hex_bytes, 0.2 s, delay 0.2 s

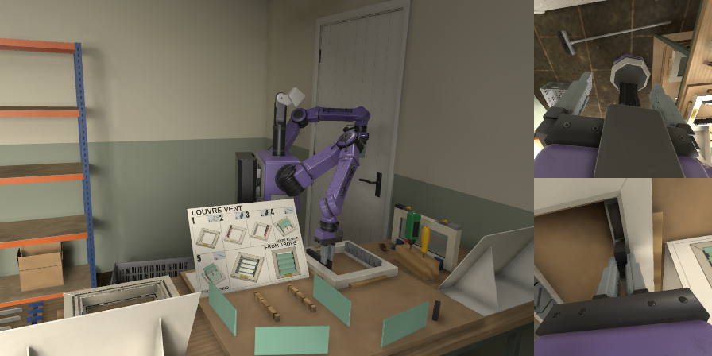R 247 630 1433, 0 100 -1, -89 0 -45, 15. L 509 337 2184, 0 100 0, 14 0 -99, 94. Base. Camera 708, 1 22 98, 100 -3 0

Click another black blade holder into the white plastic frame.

800800800800800800FFF800800800800800800000800800800
